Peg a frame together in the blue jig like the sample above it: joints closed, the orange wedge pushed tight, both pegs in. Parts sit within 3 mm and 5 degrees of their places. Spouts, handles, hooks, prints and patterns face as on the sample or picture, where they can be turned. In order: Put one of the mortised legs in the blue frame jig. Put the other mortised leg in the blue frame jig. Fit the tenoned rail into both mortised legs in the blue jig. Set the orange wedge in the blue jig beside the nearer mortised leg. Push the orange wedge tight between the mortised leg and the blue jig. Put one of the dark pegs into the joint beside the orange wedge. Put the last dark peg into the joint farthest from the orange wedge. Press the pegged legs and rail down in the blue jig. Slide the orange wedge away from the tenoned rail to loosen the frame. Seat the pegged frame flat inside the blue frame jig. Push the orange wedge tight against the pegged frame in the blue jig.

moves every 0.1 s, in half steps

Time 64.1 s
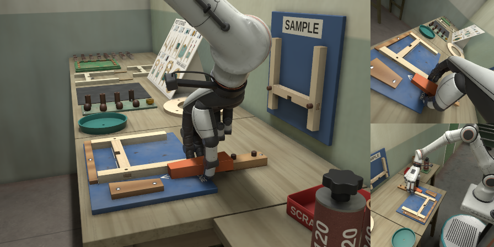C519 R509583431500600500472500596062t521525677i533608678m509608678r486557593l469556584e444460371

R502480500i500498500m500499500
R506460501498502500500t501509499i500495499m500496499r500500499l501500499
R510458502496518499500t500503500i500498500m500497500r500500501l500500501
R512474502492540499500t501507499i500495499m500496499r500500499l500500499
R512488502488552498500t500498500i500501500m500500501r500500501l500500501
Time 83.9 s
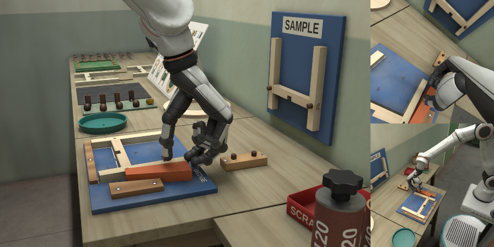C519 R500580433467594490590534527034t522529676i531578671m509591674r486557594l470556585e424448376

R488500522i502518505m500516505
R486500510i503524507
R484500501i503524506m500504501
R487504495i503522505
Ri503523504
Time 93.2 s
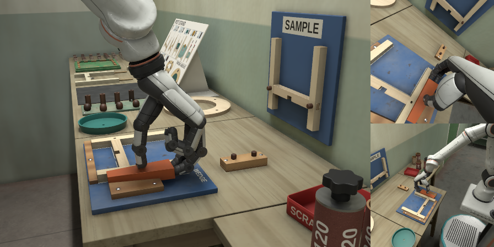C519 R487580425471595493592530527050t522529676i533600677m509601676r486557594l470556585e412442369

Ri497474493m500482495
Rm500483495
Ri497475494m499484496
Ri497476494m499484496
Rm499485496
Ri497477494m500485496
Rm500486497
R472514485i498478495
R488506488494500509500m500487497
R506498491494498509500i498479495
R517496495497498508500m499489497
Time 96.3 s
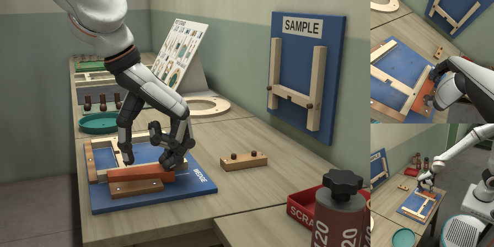C519 R482577423480598495594521528053t522529676i533602677m509604677r486557594l470556585e404440363

Ri501503501
hold
Ri501504501
Rm500500501
hold
Ri501505502
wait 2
Ri502506501m500501500
R494512497
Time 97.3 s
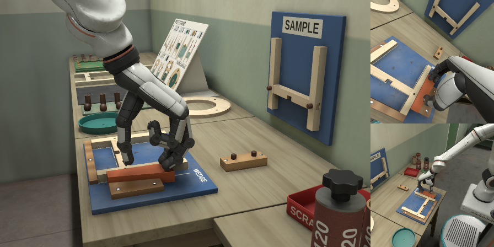C519 R482576422480598495594521528053t522529676i533602678m509604678r486557594l470556585e403439363

R498500498i502507501
R506486499
R527474507
R550470515i499499500
R571478525i499496499
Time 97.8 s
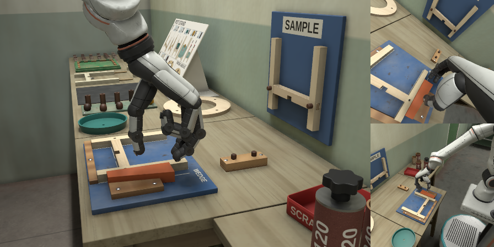C519 R489571425478597494593523528056t522529676i534608679m509604678r486557594l470556585e405440364

R578488531i499496499
R553494520
R519496506
hold
hold
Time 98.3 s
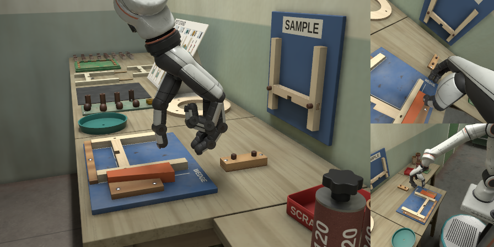C519 R498570428478597493593523528054t522529676i534605678m509605678r486557594l470556585e413443369

R498498498500500498500
Rt500495502i499506502m499494497
Rt499482503i495517503m498475482
Rt500473502i492532501m499459453
Rt500465498i491530498m501469442
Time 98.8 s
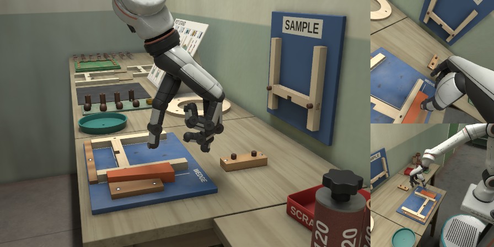C519 R498570428478597493593523528073t521505679i527633681m507567641r486557594l470556585e413443369

Rt501474497i493523495m502487453
Rt500486496m501497481
Ri498506498m500499492
Rm500500496
Rt500504501i499499500
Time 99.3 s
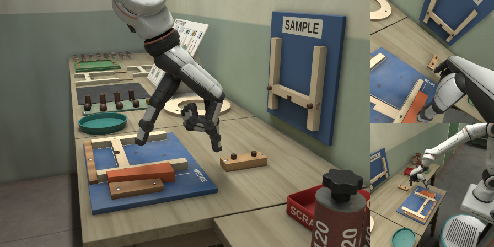C519 R498570428478597493593523528098t521485675i522648676m509561606r486557594l470556585e413443369

R504500501500506498500t500512502i500493502
R511504504499512494500t500517502i500488502
R517504507499516492500t500514501i500485501
R517504507498518491500t500510500i500489500
R519506508498522491500t500510499i500491499
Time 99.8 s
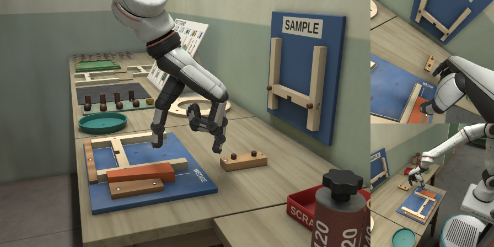C519 R502572430482598495597518517070t521504677i521630678m509562606r486557594l470556585e414443371

R524508511496526491500t500511500i500490500
R526508511494528489500t500511500i500489500
R528506513494528487500t500510498i500488499
R528508513494528487500t500509493i500489493
R530508514492530488500t500509486i500488484
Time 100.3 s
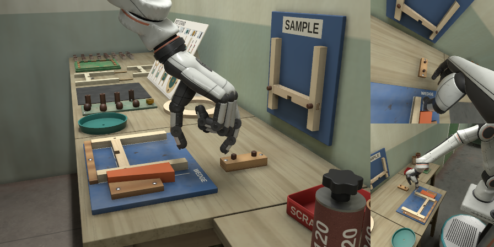C519 R511574434491599494599508488040t521524672i522609673m509562606r486557594l470556585e419447379

R530508514490530488500t501507487i502488481
R530508514490530488500i502490487
R530510514490530490500t502507491i502490495
R530510514489530492500t502511493i501491499
R530510514489530492500t501510495i501495500
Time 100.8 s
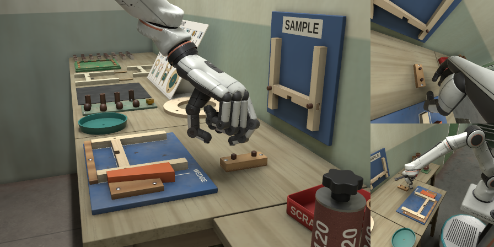C519 R519577437496599487592499462021t524535656i524593657m509561605r486557594l470556585e427457391

R530508514490530490500t501507499i501495500
R524510511491524492500i500496500
R515512507495516495500
R511514504496510497500t500502500
R509514504496510497500t500503500
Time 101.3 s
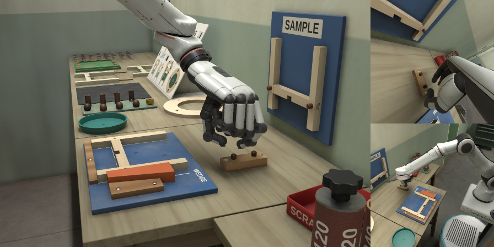C519 R525580440498598481583491445011t525542655i525589657m509561605r486557594l470556585e434468400

R508508503t500503500
R502502500498502500500t500501499i501496499m500501499r500500499l500500499
Ri500499500m500501500r499500500
Rt500501500r500500501
Rm500500501r500500501l501500500
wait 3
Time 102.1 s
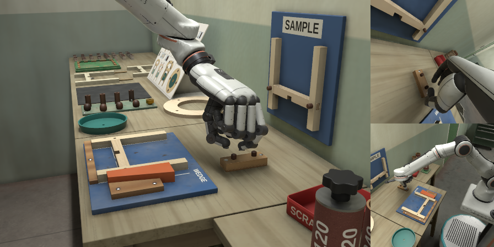C519 R526582440498598480581490442008t525546655i525588657m509562605r486557594l470556584e436470402

R500514500
R500528500
R500530500
R500518500
R498508498
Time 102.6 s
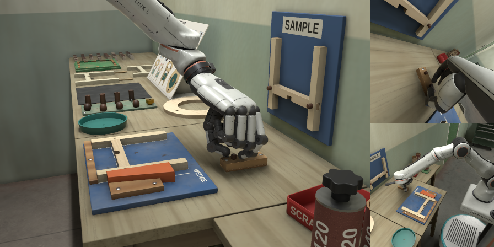C519 R526587441498598479581490442008t525546655i525588657m509562605r486557594l470556584e437473404

hold
hold
hold
Rt500504501i501494500
R498498498
Rt500504500i501494499
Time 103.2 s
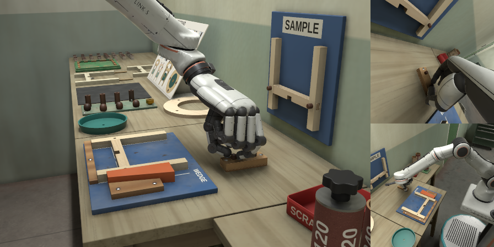C519 R526587441498598480581490442001t525550655i526583657m509562605r486557594l470556584e437473404

Rt500503500i501494500
Rt500503500
Rt500500499i500499499r500500499
Rt500504497i500496496m500500496r500500496l500500497
Rt501507496i501493495m500499495
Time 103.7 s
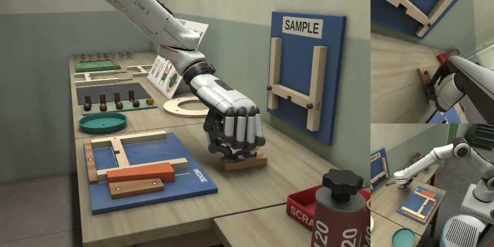C519 R526588441498598480581490442000t524551654i526580656m509562603r486557592l470556582e437473404

Rt501508496i501492496m500500495r500500496l501501496
Rt501509497i501492497m500500495r500500496l501501496
Rm500500496r500500496
Ri501492496m500500496r500501496l500501497
Rm500500496r500501496l500501497
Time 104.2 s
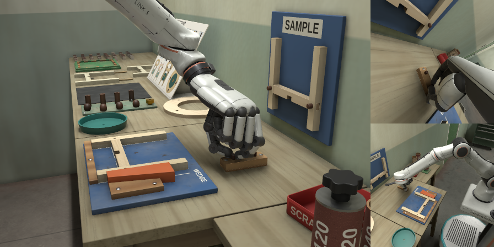C519 R526588441498598480581490442000t524552654i526579656m509562596r486557586l470557577e437473404

Rm500500496r500501496l500501497
R500494498i502491496m500500496r500501496l500501497
R500482498
R498468498m500501497r499502498l500501498
R494454497
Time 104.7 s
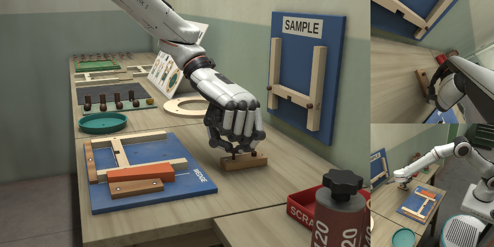C519 R526583441498598480581490442000t524552654i527579657m509562590r486559581l469559573e436472403

R485450493m500502498r499502498
R450462487500502500500
R410480479
R387490475
R381496472500500500500
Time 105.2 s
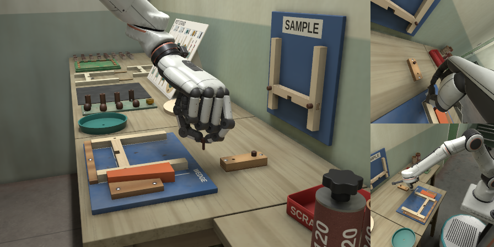C519 R509576438499598480581489442000t524552654i527579657m509564589r485560580l469559572e426460397

R381500472
R379500472
R383498472
R389500473
R412506480
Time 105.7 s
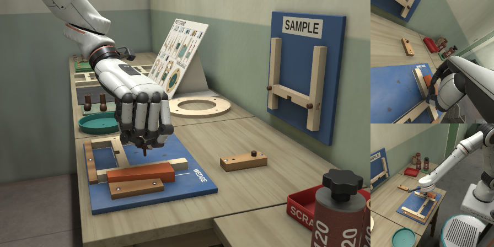C519 R476576430500598481581489442000t524552654i527579657m509564589r485560580l469559572e410449390

R442512485
R471512491
R491504496
Rt502507497i501493496r500501499
Rt501504499i500495498
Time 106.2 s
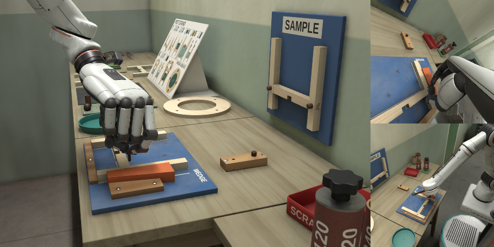C519 R470578429499598480581489442000t525552654i526579657m509564589r486561579l469559572e407448389

Rt501503499i500496498
hold
hold
hold
R492506488
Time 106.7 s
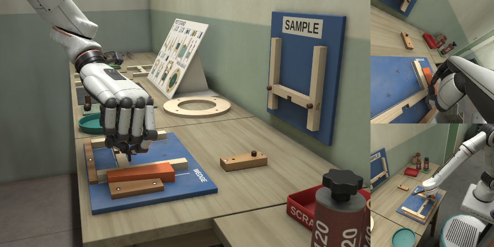C519 R470578429498598480581490442000t525551655i526579657m509564589r486561579l469559572e407448389

R483514481
R487514483
R495508493
R499506496
R501506496
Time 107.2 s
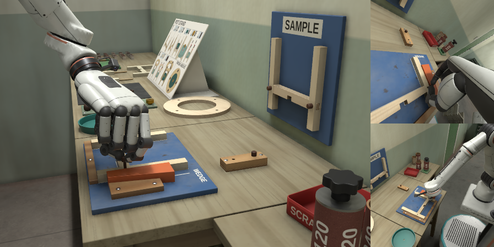C519 R468581427498598480581490442000t525551654i526579656m509564589r486561579l469559572e407448389

R501506496
R500506498
Rt500504498m500500501
hold
hold
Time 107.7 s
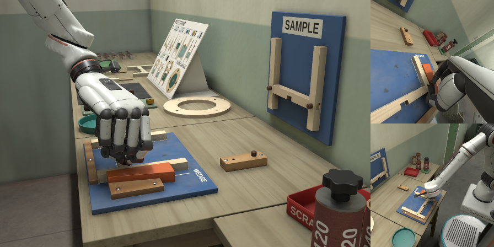C519 R468583427498598480581490442000t525552654i526578656m509564589r486561579l469559572e408448390

R498502498t501505498i501496498
R498504498i501495498
hold
Rm500500499
hold
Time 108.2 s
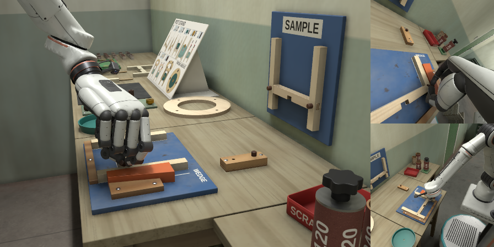C519 R468583427498598480581490442000t525552654i526578657m509564589r486561579l469559572e408449390

hold
Rt500504499i500497499
Rt500501500i500499500
Rt500499500i500501500
Rt500498500i500502500m500500501
Rt500497500i500503500
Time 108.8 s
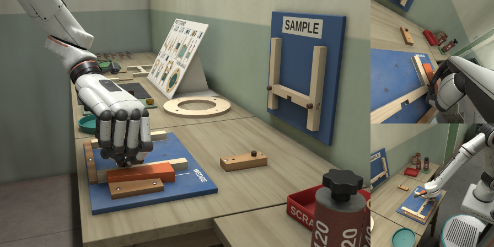C519 R468583427498598480581490442000t525551655i526579657m509564589r486561579l469559572e408449390

R500494498t500495500i499507500m500499506r500498505l501498504
R498482498t500497500m500499508l500498504
R498472498504500499500m500500508r500496506l501497508
R499478496514500499500m500500505r500498507l500499505
R499488494523500498500r500499506l500500504
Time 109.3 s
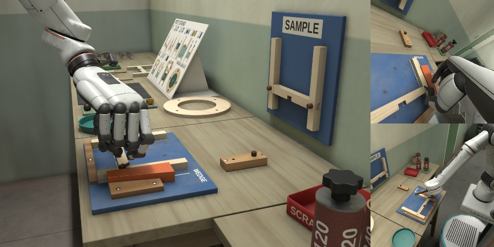C519 R468579427499599485581492441007t525547655i525586657m509563598r486557587l469556580e406446385

R497496493525500498500m499500503r500501505l501500502
R499496496523500498500m499500503r500500503l501500502
R499498496514500499500m500500503r500500503l501500502
Rm500500503l500500502
R500498500m500500503
